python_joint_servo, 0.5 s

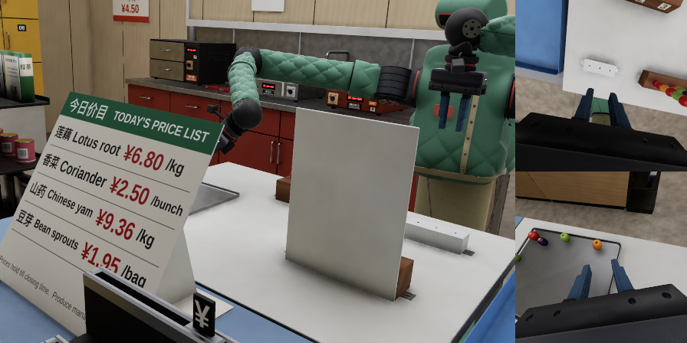R joints 112 71 -122 108 50 -92 -69, 744 -639 88, 22 -67 -71, -95 -32 0, 37. L joints 107 34 -90 102 -74 96 -121, 745 58 289, 0 0 -100, -16 -99 0, 28. Torso joints 611. Base. Camera 1923 207 476, -84 -46 -28, -49 87 5
right.servo_j([1.949, 1.242, -2.137, 1.890, 0.874, -1.598, -1.203])
right.gripper.move(0.037)
left.servo_j([1.873, 0.586, -1.575, 1.772, -1.299, 1.672, -2.107])
left.gripper.move(0.028)
torso.move(0.611)
base.move(0.000, 0.000, 0.000)

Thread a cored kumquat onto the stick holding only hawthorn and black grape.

right.servo_j([1.909, 1.207, -2.147, 1.691, 0.902, -1.548, -1.198])
left.servo_j([1.874, 0.587, -1.575, 1.774, -1.298, 1.672, -2.106])
